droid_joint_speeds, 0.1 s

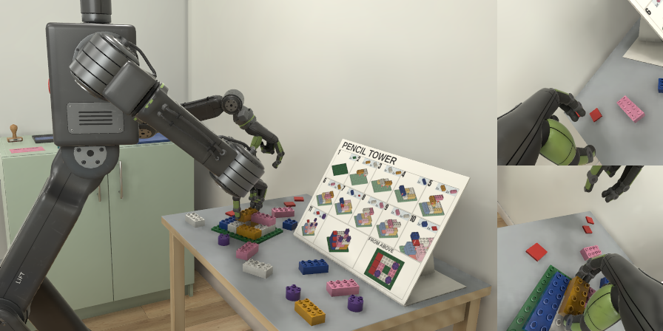R joints 51 3 -90 87 20 -63 57, 402 150 52, 0 1 -100, 80 60 1, 57, tips 15 11 125, 24 83 125, 7 83 125, -10 42 56, -22 42 51. L joints 18 44 -16 106 38 -71 17, 502 317 144, 1 0 -100, -99 10 -1, 46, tips 15 -16 124, 24 -78 125, 6 -77 125, -10 -40 66, -22 -39 59. Torso joints 472. Base. Camera 68 -1175 549, 24 94 -26, 97 -24 3

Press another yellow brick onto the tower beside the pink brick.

[-0.04, 0.00, -0.01, -0.03, -0.04, 0.04, 0.01, 0.56, 0.000, 0.000, 0.000, 0.000, 0.000, 0.000, 0.000, 0.000, 0.000, 0.000, 0.000, 0.000, 0.000, 0.000, 0.000, 0.00, 0.00, 0.00, 0.00, 0.00, 0.00, 0.00, 0.52, 0.000, 0.000, 0.000, 0.000, 0.000, 0.000, 0.000, 0.000, 0.000, 0.000, 0.000, 0.000, 0.000, 0.000, 0.000, 0.000, 0.000, 0.000, 0.00]
